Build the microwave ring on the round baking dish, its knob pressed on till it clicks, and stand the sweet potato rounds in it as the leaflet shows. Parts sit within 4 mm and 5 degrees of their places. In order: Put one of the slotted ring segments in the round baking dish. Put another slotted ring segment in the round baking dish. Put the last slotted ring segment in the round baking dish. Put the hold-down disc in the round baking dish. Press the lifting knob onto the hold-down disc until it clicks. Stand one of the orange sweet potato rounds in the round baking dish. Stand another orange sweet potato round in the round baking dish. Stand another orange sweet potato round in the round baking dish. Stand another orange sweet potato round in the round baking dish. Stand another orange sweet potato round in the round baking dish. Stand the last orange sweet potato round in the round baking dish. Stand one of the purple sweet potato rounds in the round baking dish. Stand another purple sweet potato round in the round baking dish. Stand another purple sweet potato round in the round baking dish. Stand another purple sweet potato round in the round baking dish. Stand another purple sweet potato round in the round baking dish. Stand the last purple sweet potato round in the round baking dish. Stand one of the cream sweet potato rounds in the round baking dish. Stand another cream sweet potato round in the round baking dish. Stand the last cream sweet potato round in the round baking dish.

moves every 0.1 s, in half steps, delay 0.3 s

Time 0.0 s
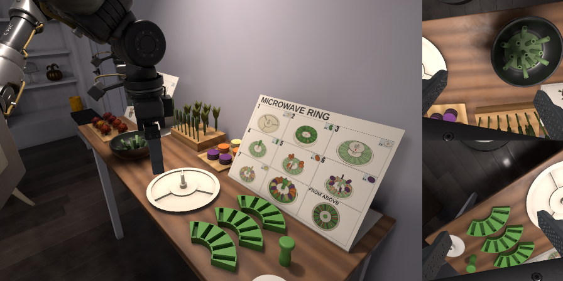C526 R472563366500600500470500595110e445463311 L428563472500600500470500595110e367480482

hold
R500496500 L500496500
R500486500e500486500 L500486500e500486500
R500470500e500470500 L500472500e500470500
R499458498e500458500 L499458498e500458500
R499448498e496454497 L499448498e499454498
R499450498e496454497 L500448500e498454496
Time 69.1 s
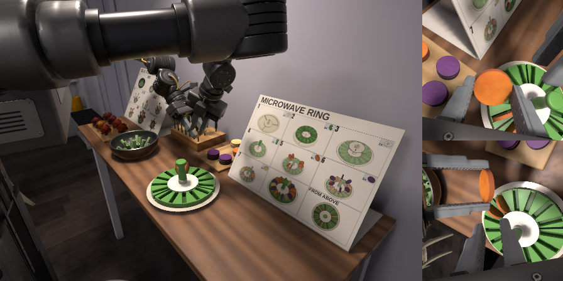C526 R489579438465589529581544463020e519503358 L490588449555571455444491418045e422522533

R486530518499516516500 L504502485496504488500
R480536519499508507500
R484526512
hold
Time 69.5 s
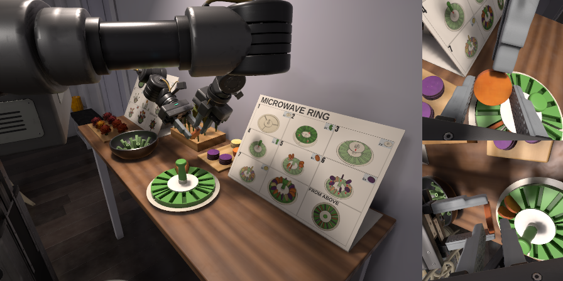C526 R490580440457583536565556449020e520508353 L487585442562559448436500423045e416531534

hold
hold
hold
hold
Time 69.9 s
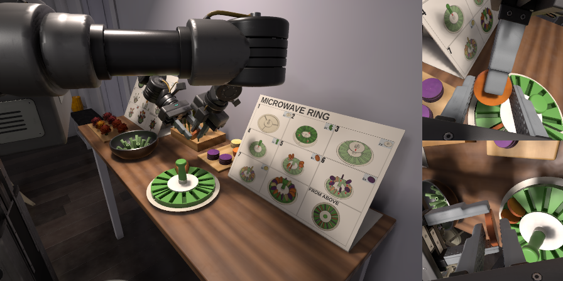C526 R488584442456582536563557447020e519513355 L488585442563557448436500423045e415533534

R498500501501500502487
hold
hold
hold
hold
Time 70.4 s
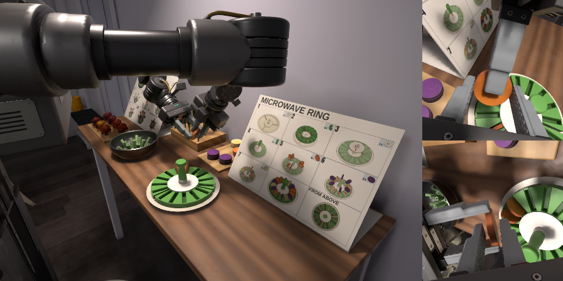C526 R488584442456582537563557448020e519513355 L488585442563557448436500423045e415533534

R500500500499500498497
L500500500500500500514
hold
R500498500502500499507
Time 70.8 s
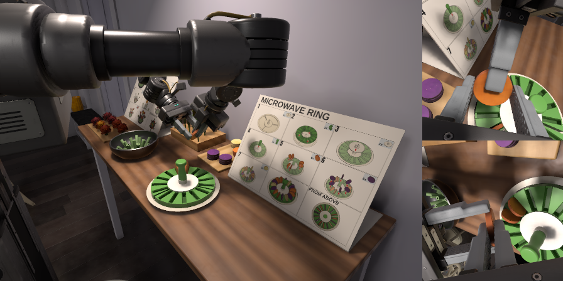C526 R488584442455582537563558448006e519514355 L488585442563558448436500423046e415533534

hold
R505490496500500500500 L495496504501500502500
R514476488497502499500 L487488515503498505500
R517466471494504496500 L496490529505496511500e506456508
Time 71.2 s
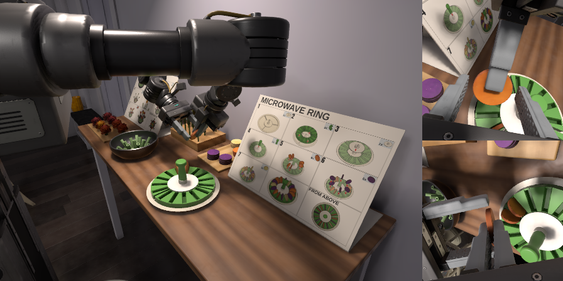C526 R488584442456582537563557448005e519513355 L488585442563558448436500423060e415533534

R510468448488508493500 L522502540510494515500
R495486431481512489500 L549518545512492521500
R478510419475516486500e507474474 L561526543511492522500
R461528421474518484500e504484489 L566530543512492519500
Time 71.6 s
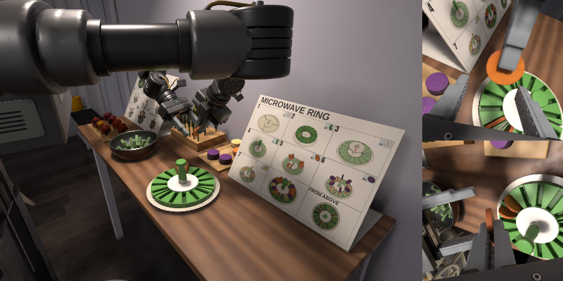C526 R490579438458584535563554445006e520510353 L487584446561562451438499422060e415528536

R449536432474518484500e500494509 L569532544512490519500
R438540446475518481500e495498540 L569534546512490521500
R432538462475520481500 L571534545512490521500
R427538478477520480500 L573534544513490518500
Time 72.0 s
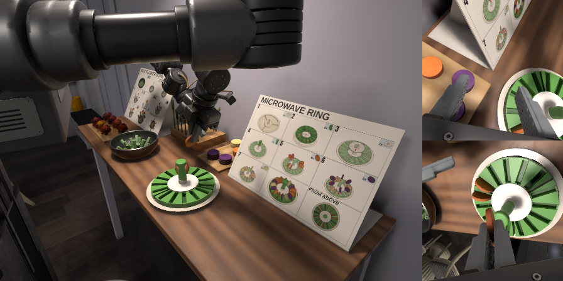C526 R484582422471593525560537429006e521505347 L501590456554574460443497418060e424520532

R419546489477520480500e459494634 L570542543513490518500
R427556496480518481500e445498638 L568546542516488519500
R444572499485516483500e446526616 L559554538516488519500
R465578497489512487500 L542556526514490515500
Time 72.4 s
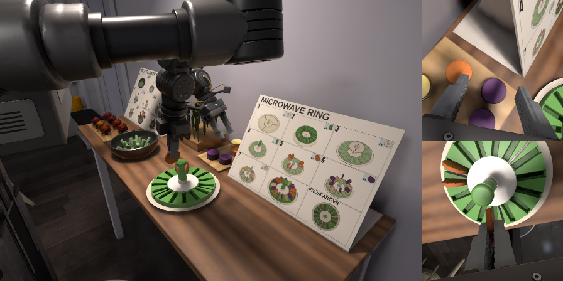C526 R469591414487599511552516416006e518505361 L516598465544585470450496414060e437518522

R485568496494508492500 L521552512510492511500
R499544498 L506536504507496505500
R500520500 L498520501
hold
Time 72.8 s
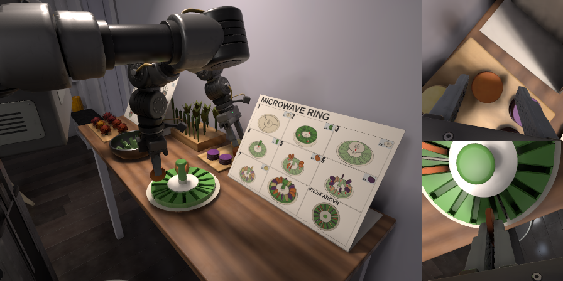C526 R459606414499600501544501410006e508510385 L527608472535592482457499410060e449520507

hold
hold
R500512500 L499508498500498500500
R500524500 L500516500
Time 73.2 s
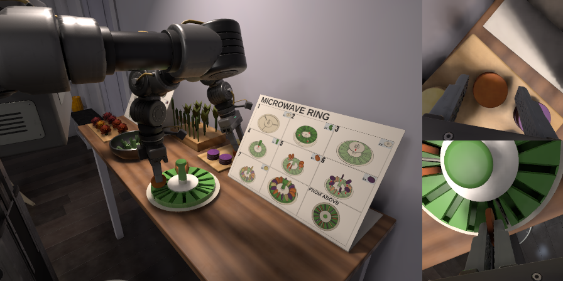C526 R459610414500600500543500410006e507515387 L527612472534593484458500409060e451523503

R500528500 L500520500
R500524500 L500518500
R499516498 L499512498
R499506498
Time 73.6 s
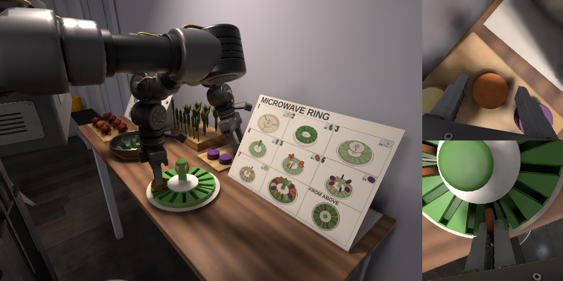C526 R459613414500600500543500410006e506517387 L527614472534593485458500409060e451524503

hold
R500500500500500500514 L498500501500500500484
hold
hold
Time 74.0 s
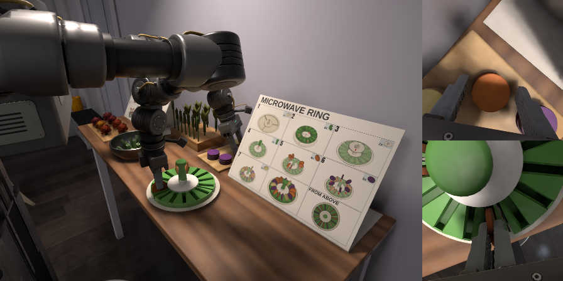C526 R459616414500600500543500410006e506521386 L527616472534593484458500409060e451526502

hold
hold
hold
R500494500 L500496500
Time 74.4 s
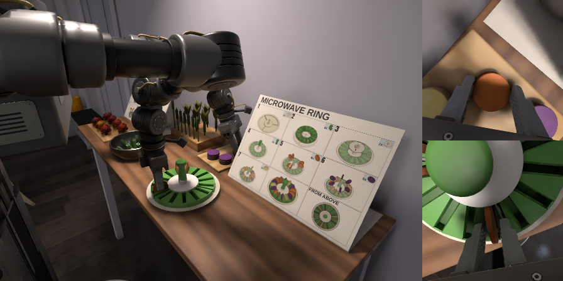C526 R459616414500600500543500410020e506521386 L527616472534593484458500409046e451526502

R500476500 L500478500499500498500
R503456501502498504500 L498458496497502495500
R513440500506494508500 L485446487493506490500
R529432499511490513500 L468444476488508484500
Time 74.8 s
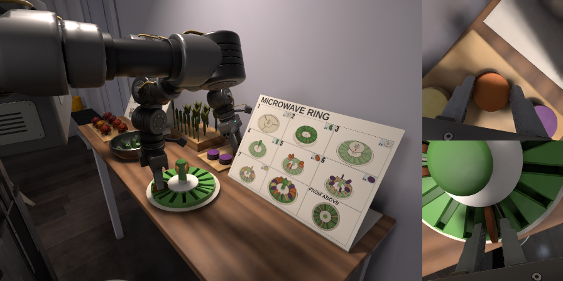C526 R459615414500600500543500410020e506520386 L527616472534593484458500409045e451525502

R548436499516488519500 L454446465483510479500e442486573
R562444499520484522500 L443452457481512476500
R570450501522484523500 L437454453480512474500
R568456507524484522500 L434460452480512472500
